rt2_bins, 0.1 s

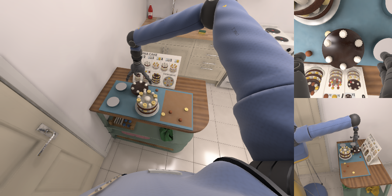R 859 -45 961, 0 -1 -100, 36 93 -1, 152, tips 0 -103 170, 15 101 172, -15 101 172. Base. Head -8 51. Camera 134 -15 1635, 62 -8 -78, -14 -99 0

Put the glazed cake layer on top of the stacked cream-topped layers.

0 129 128 122 128 129 133 0 128 128 128 128 128 128 128 128 128 128 128 128 128 128
